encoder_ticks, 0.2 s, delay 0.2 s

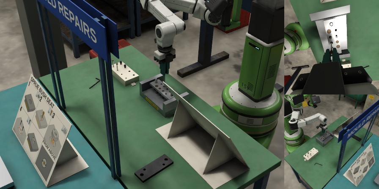R joints 46 104 -88 136 101 -81 -3, 713 96 1030, 0 0 -100, 100 5 0, 10. Torso joints 404. Base. Camera 1597 1390 2103, -40 -68 -61, -85 52 -3
2566,3231,1047,3593,3199,1122,2013,10,404,0,0,2048

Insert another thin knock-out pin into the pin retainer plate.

2563,3214,1019,3597,3167,1130,2019,0,404,0,0,2048
